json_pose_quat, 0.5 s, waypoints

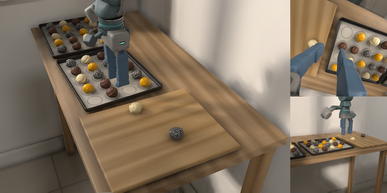R 585 127 83, 0 0 -100, -7 100 0, 42. Camera 353 -584 555, 34 73 -59, 91 -42 0
{"arm": {"position": [0.585, 0.127, 0.083], "rotation": [0.001, 0.038, -0.999, 0.001], "gripper": 0.042}}

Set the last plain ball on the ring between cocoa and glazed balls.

{"arm": {"position": [0.605, 0.054, 0.071], "rotation": [0.003, 0.038, -0.999, 0.000], "gripper": 0.043}}
